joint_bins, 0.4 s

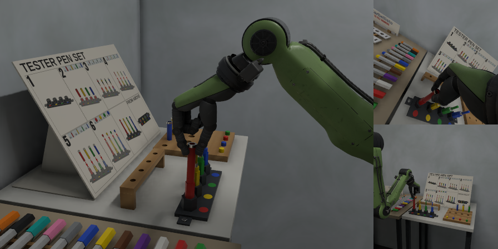R joints -1 2 130 -91 2, 443 -164 981, 3 0 -100, 100 -3 3, 0, tips 10 35 124, 20 56 126, 7 45 72, -10 41 64. Torso joints 812. Camera 269 366 1208, 31 -90 -31, -94 -34 3

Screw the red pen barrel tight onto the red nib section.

128 128 128 128 128 6 128 120 129 126 136 130 128 128 128 128 128 128 128
